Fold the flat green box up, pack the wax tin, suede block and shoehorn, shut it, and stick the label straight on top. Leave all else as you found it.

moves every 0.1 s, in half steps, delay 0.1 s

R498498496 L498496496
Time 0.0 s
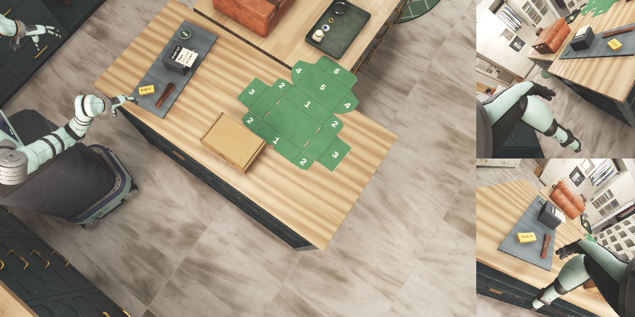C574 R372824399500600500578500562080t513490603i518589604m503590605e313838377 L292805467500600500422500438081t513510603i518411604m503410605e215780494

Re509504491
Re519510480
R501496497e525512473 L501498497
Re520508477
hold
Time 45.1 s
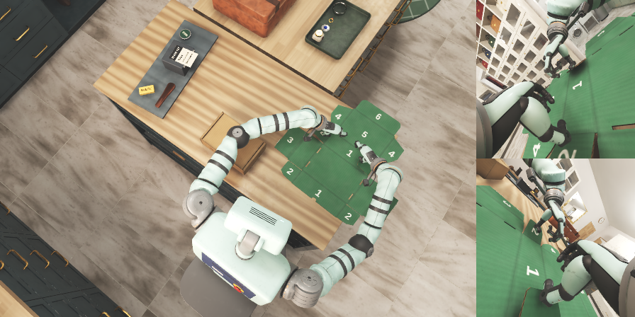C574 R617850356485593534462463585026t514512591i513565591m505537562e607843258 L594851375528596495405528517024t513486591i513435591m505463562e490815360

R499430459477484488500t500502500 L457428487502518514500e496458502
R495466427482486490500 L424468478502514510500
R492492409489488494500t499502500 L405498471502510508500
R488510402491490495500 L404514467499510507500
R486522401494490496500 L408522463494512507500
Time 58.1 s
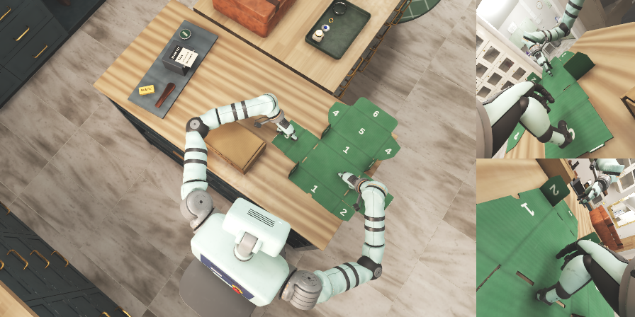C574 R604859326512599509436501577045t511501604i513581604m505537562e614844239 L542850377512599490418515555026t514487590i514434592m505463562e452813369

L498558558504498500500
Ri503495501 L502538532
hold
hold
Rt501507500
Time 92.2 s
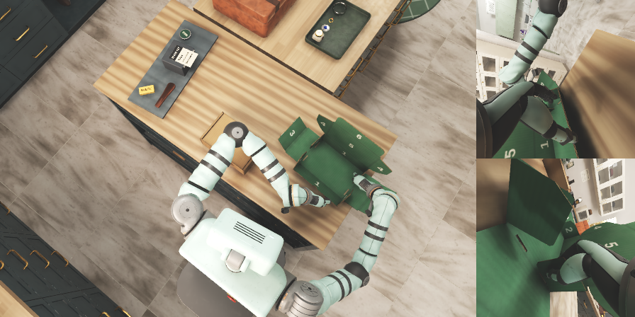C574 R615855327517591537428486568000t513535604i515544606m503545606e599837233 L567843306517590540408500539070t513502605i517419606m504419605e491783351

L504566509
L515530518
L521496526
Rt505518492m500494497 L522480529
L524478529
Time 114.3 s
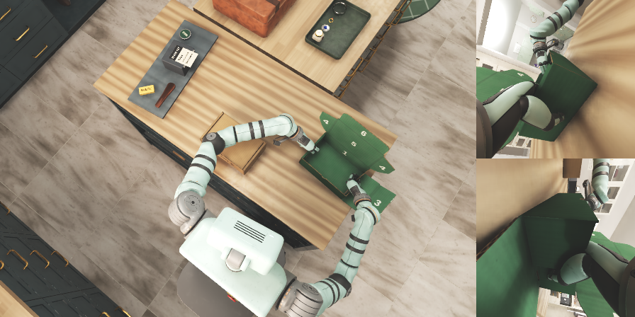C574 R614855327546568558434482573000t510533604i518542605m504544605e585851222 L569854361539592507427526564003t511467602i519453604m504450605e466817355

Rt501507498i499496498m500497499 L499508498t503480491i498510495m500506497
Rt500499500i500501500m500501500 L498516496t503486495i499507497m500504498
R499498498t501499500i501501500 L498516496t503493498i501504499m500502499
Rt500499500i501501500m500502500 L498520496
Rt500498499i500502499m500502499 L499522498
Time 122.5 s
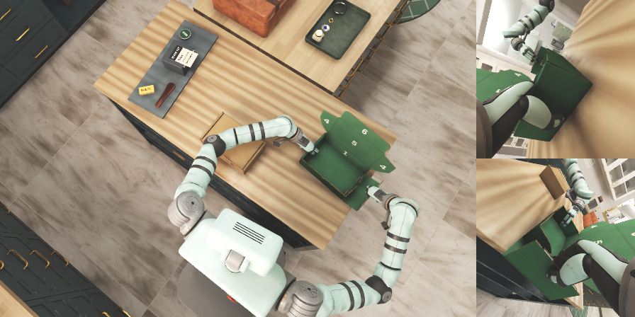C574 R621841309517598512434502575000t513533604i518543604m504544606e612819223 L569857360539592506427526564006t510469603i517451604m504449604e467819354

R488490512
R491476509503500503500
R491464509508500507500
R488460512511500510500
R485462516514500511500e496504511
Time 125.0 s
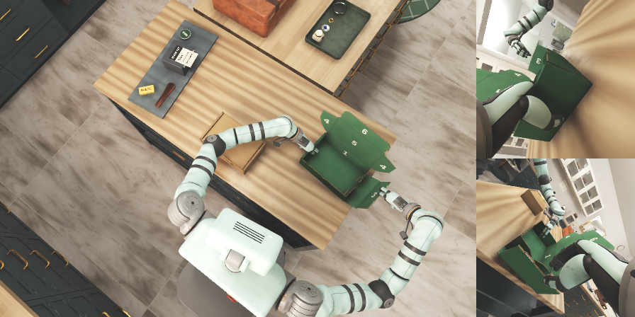C574 R630825303495593535434470569019t512523604i517555605m504556605e612818217 L569857360539592506427526564006t510469603i517451604m504449604e467819354

R512562488508500507500t500491500m500511500
R503568497504500505500
R498570501503500503500i500503500
R496568502503502503500
R496542502 Lt502493498
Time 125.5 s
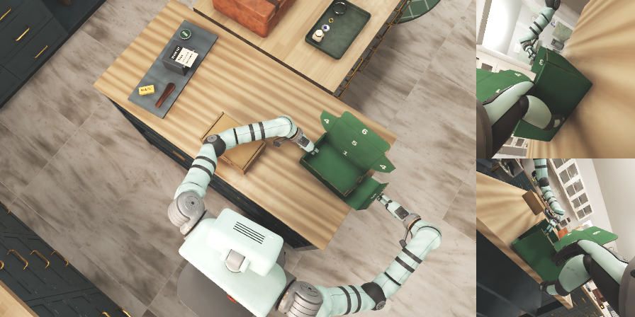C574 R633844299488589543437459566042t512512605i517567605m504567605e606830216 L569857360539592507427526564006t510469603i517451604m504449604e467819354

R496512502500500500500
hold
hold
hold
R487500515t500497500i500502500m500502500
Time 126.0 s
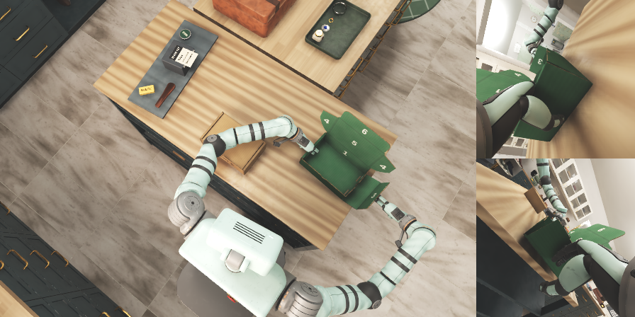C574 R633848299487589544437459566043t512512605i517567605m504567605e606831216 L569857360539592507427526564006t510469603i517451604m504449604e467819354

R476502529501498502500
R469488534505498506500t500495500i500505500m500506500
R467474533508500507500m500506500
R464470532510500508500m500506500
R465472534511500510500m500503500
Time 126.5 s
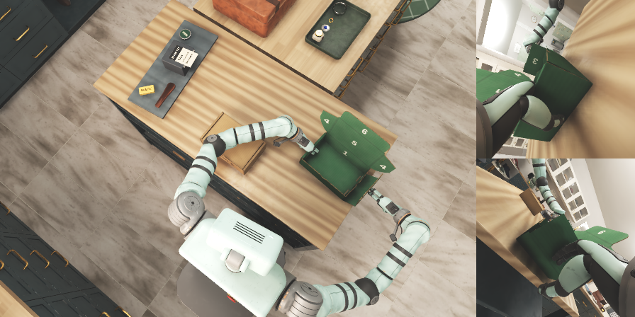C574 R627846306484587546439454564051t512508605i517571605m504572605e605832219 L569857360539592506427526564006t510469603i517451604m504449604e467819354

R463478534512500512500m500499500
R461482535514500511500t501501500i501500500m500497500
R460490538511500510500t501503500i500498500m500499500
R460496538509500509500t501509500i500494500m500498500
R458500539t501515498i500491499m500496499
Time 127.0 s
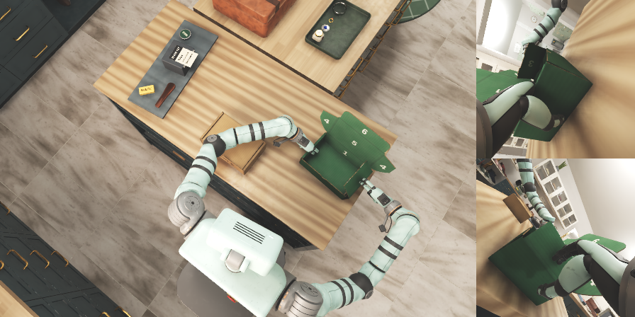C574 R615840317475579556444440558050t513508605i518569605m504573605e600838225 L569857360539592506427526564006t510469603i517451604m504449604e467819354

R462502537503500501500t500498500i500503500m500498500
R474506525498500496500i500508500
R488510512491500491500t499494500i501508500m500499500
R493516508484500485500t500498500i501504500m500499500
R495516504481500482500i500498500m500497500
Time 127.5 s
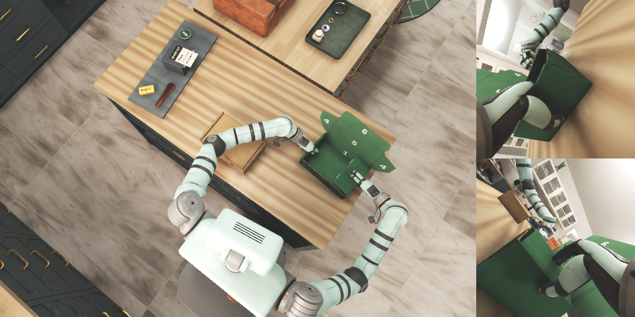C574 R609842324476580555443442559050t512508604i517571605m504570605e598839228 L569857360539592507427526564006t510469603i517451604m504449604e467819354

R496514502481500482500t501507500i500495500m500498500
R498514501480500481500t501509500i500494500
R499514503480500481500
R498514501480500481500t501507500i500494500m500498500
R498516501481500482500i500494500m500497500
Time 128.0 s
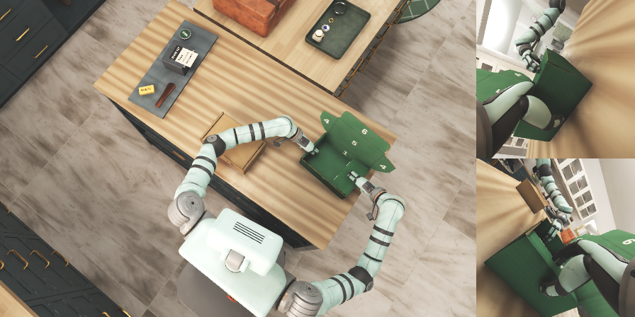C574 R609846324491591540435465567044t512512604i518569605m504568605e602834229 L569857360539592507427526564006t510469603i517451604m504449604e467819354

R500518500482500484500t501505500i500494500
R502520499485500487500t501506500i500495500m500497500
R502520499489500490500t501506499i500495499m500497499
R501518497492500493500i500495499m500497499
R503516497493500494500t500505499i500495500m500497500
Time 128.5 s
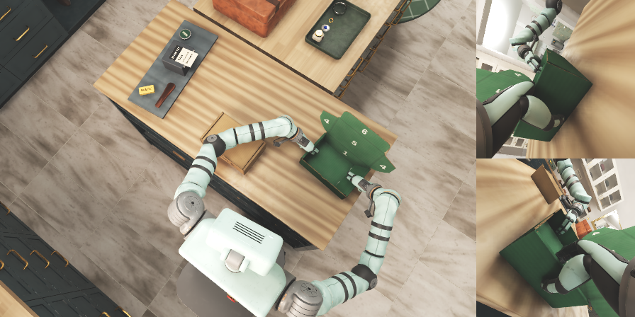C574 R609851323504597525432484571034t513517604i518564605m504564605e604831231 L569857360539592506427526564006t510469603i517451604m504449604e467819354

R505514496t500505499i500495500
R505512496501500502500t500506499i500494500m500497500
R505508496503500503500t500506499i500493499m500496499
R504504494508502503500t500507499i500493499
R504502494521502503500t500507499i500493499m500496500e480532481
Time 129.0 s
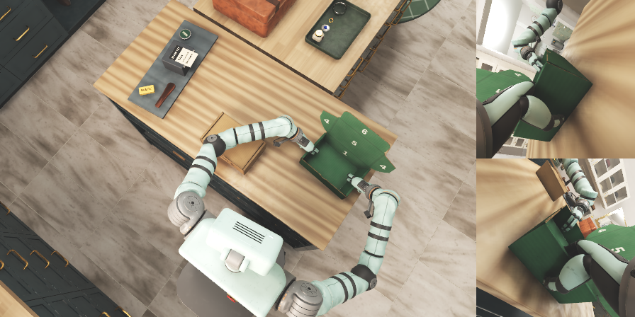C574 R610855322506597524431487572024t513523603i518559605m504560605e603832230 L569857360539592506427526564006t510469603i517451604m504449604e467819354

R506502493529504502500t501508498i500491498m500495499
R506500493521504502500t501508498i500490497m500494499
Rt501509498i499488497m500493498
Rt501509498i499488497
R504498498502500499500t501510498i499487497m500493498
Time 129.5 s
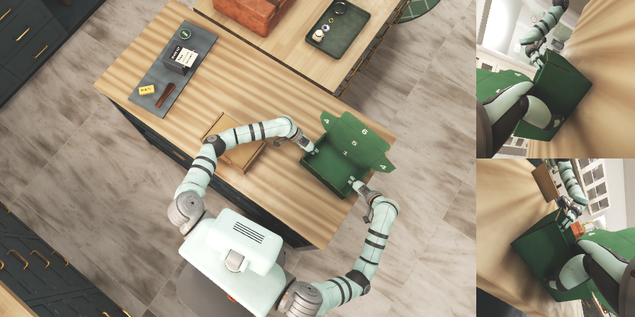C574 R611855322505592539433474570020t512526603i518558605m504559605e599838226 L569857360539592506427526564006t510469603i517451604m504449604e467819354

R504498498t501511497m500493498
Rt501512496i499486496m500492497
Rt501513496
Rt502514495i500485495m500491497
hold
R504496498t502516495
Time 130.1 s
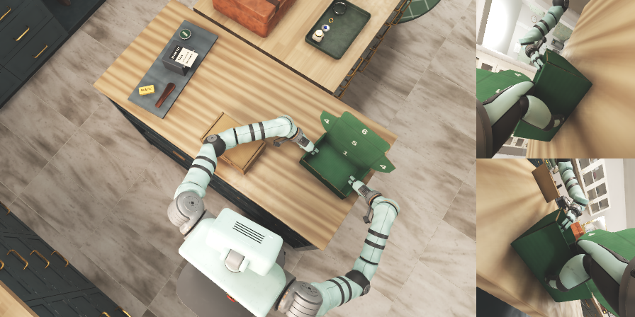C574 R611855322505592539433474570019t512526603i518558605m503559605e599838226 L569857360539592506427526564006t510469603i517451604m504449604e467819354

Rt502517494i499483494m500491496
Rt502518494m500490496
R501494497t502519493i498482494
Rm501490496
R504494498t502521492i499481493
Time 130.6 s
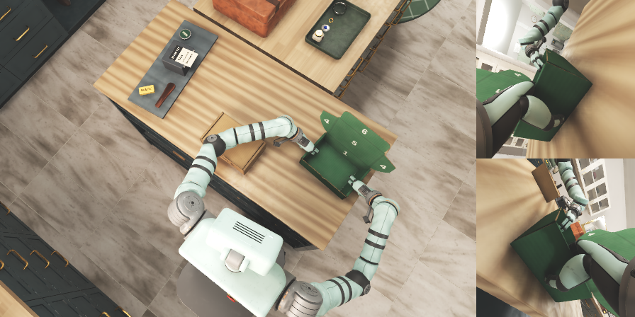C574 R611854322505592539433474570018t512527603i518557605m503558605e599838225 L569857360539592507427526564006t510469603i517451604m504449604e467819354

Rm501489496
Rt503522491i500480493
Rt503525490i499478492m500487495
Rt503526489m500487495
Rt503523490i499482493m500489496
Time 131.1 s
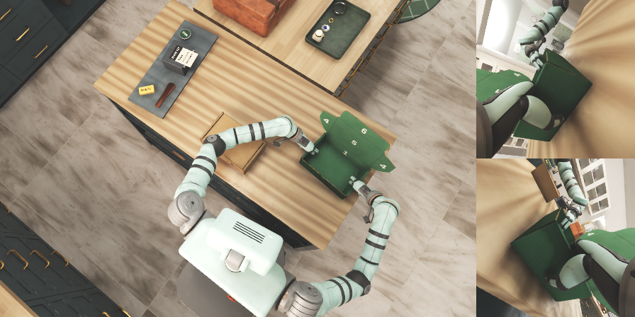C574 R611854321505592539433474570012t512529603i517552604m504554604e600838225 L569857360539592506427526564006t510469603i517451604m504449604e467819354

Rt502517493i500488495m500493497
Rt502518493i500490496
R496498502t502518492i500490496m500495498
Rt501509497i500495498m500498499
R496500502t501500500i500501500m501500500
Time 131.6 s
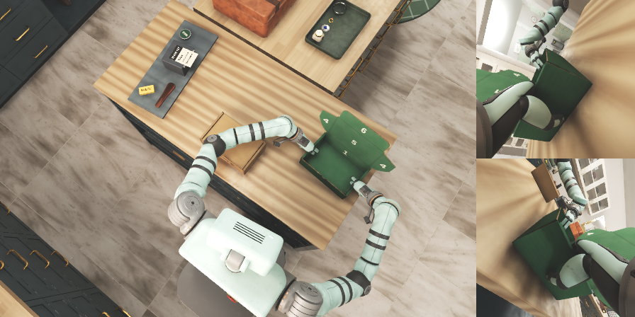C574 R612854321505592539433474570005t512531603i517548603m504550603e600838225 L569857360539592506427526564006t510469603i517451604m504449604e467819354

Rt501496502i501507502m500504502
Rt501501501i501504502m500503502
Rt501507499i501499501m499500501
Rt500499500i500500501m500499501
Rt500501500i500498500m500497500
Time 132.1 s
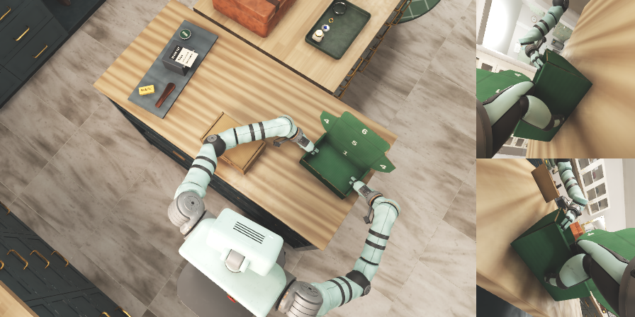C574 R611854321505592540433474570011t513528604i518551605m504552605e599838225 L569857360539592506427526564006t510469603i517451604m504449604e467819354

R498496501i500496500m500496500
Rt500501500i500495500m500495500
Ri500495500m500495500
Ri500495500m500501500
Rt500503499i500497500m500498499
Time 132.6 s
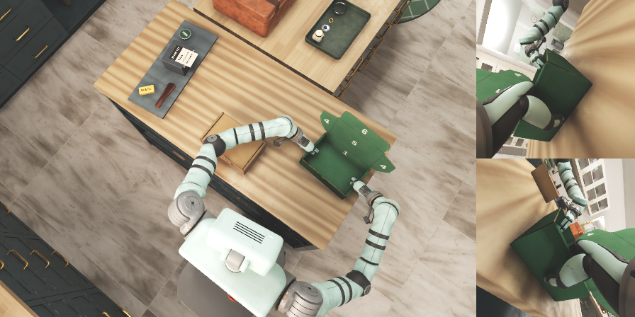C574 R611854321505592540433474570008t513526605i518547606m504548606e600838225 L569857360538592507427526564006t510469603i517451604m504449604e467819354

Rt502518494i499491496m500494497
Rt504529487i499483491m500489495
Rt505535481i498479487m501488493
Rt505533482m501488494
Ri500479488
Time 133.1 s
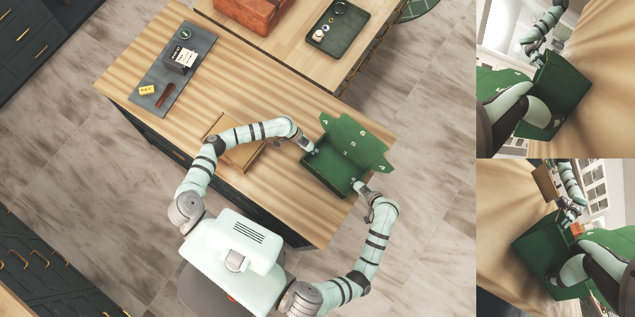C574 R611854321505592540433474570003t512530604i517545605m505547605e600838225 L569857360539592506427526564006t510469603i517451604m504449604e467819354

hold
hold
R496508502t504530485i498481490m500489495
R496518502t503524490i499484493m499491496
R496522502t503520492i499487494m499493497
R497526503t504517494i499489495
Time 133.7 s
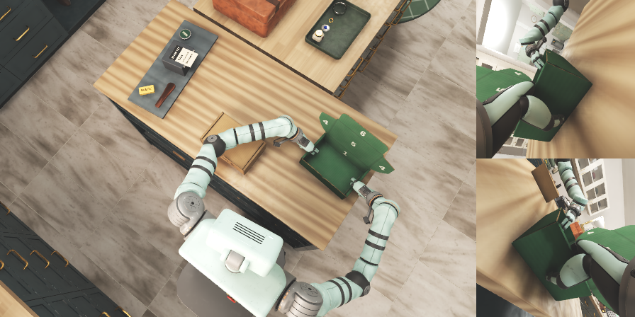C574 R611855321505591540433473570003t511530604i517545605m504548605e599838225 L569857360538592507427526564006t510469603i517451604m504449604e467819354

R500528504t504515495i500490496m501494498
R500528504t504514495i499491496 Lt504493498
R498524505t504513496i499492497
R498526505t504512497m500495498
Rt505511497i499493497
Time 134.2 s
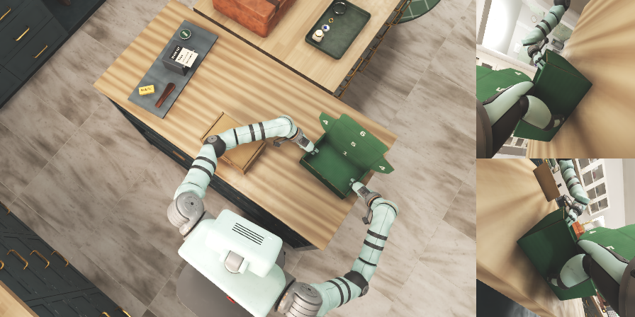C574 R611857321505591540433473570004t509530603i518545605m504548606e598839225 L569857360538592507427526563006t510469603i517451604m504449604e468819353

R500524504
hold
Rt505511497m500496498
hold
R500524504i500494498
Rt505514496i500492497m500495498 L498510501t503495499m500501500
R500520504t506522491i499487494m500492496 L502502504502502499500t501498500i500501500
R500514504t507526489i498485493m501491496 L507494506t500501500i500499500m500499500
R500506504 L507488506t500501500i500499500
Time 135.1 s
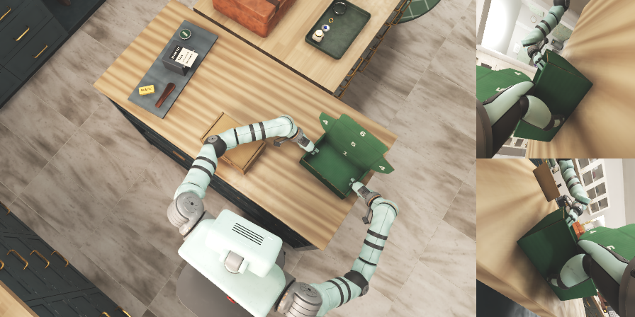C574 R611857321505592539433474570003t509530604i519545605m503547605e599839225 L569857361538592507428525564008t510470604i518451604m504449605e469819353

R499500503 L504482505t499501500i500498500m500497500
R498500501 L500472500t499501499i500497500m500497500
L498458496t499502499i500497500
L498438496t500502499
L497422497t503502501i500500501m500502501
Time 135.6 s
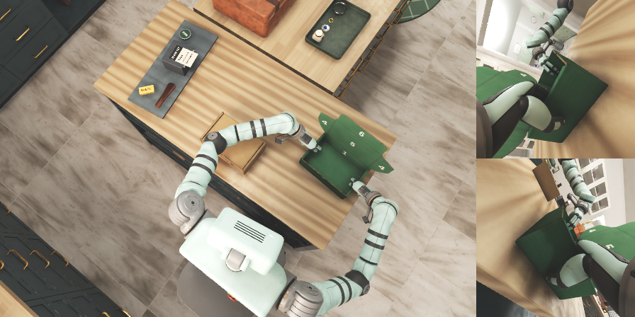C574 R611857322505592539433474570003t511530604i523544605m505547606e599839225 L570849361539592507428526564014t509474603i518448604m504446605e468816355

L490414498497494503500t503503502i500502501m500504501
R495502498 L483414497496486506500t503502501e481442522
R487500500 L475420494493476508500i500505500m499506500e471438522
R478500499500498500500 L468428493491470509500i500505500m499506500e466440518
R464500499500496500500 L466430493490470511500i500505500m500506500
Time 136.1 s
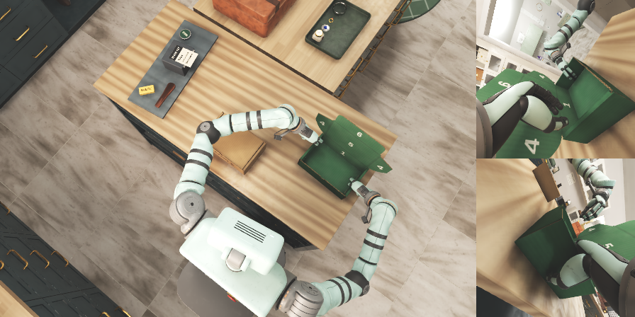C574 R610857322505592540433474570003t510530604i523544605m505547606e599839225 L566827361533594508418524552013t513476604i518451605m503451606e463801361

R453500497500494500500 L464430494490470511500i500506500m500506499
R450502496500494500500i493486492m499490494 L465432492490470511500m500502499
R451500498500494500500 L468430493490468511500t500492499i500505498m500503499
R451500498500494500500 L467430495491468513500t500498500i500502499m500501500
R453500497500494500500 L466432493491470513500t500495500i500501500
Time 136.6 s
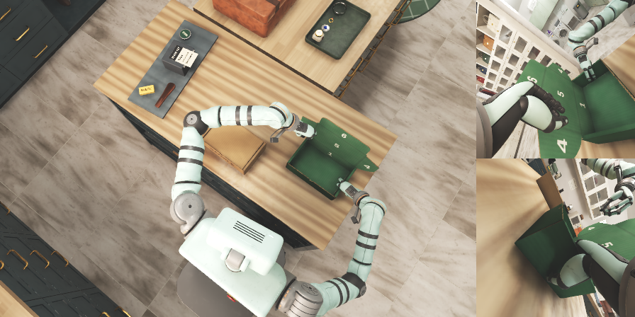C574 R596857321503592540430474566003t509530604i520544605m502548606e596842223 L555806359518598508404517520001t513472604i518459604m503458605e453779363

R453500497500494500500e486514504 L468432493492468510500t500497501
R451500498500494500500e485516505 L466430493492468510500t500496500
R449500499502494499500 L466430493490470511500t500495500
R449500499502494499500 L466430493490470511500t500495500
R451500498499494498500 L466430493491468513500t500495500
